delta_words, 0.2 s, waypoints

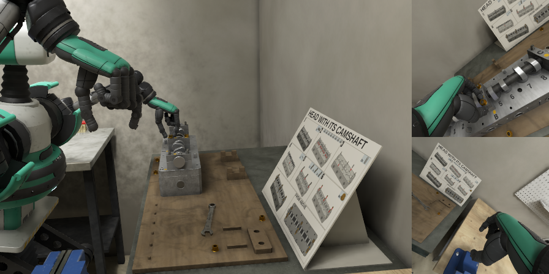R -151 126 590, 0 100 0, 100 0 7, 30, tips 15 16 125, 15 78 126, 6 44 74, -10 40 66, -22 39 59. L -141 331 1308, 4 100 0, -100 4 -8, 8, tips 16 -31 125, 16 -63 125, 7 -45 66, -10 -41 59, -22 -41 54. Base. Camera 1341, -1 26 97, 100 5 0

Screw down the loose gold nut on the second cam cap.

R right 1 open 1t500500500m500500500r500500500l500500500 L right 1 up 1 ccw 32 close 1t500500500i500500500m499501502r500501505l501501501 B500500500
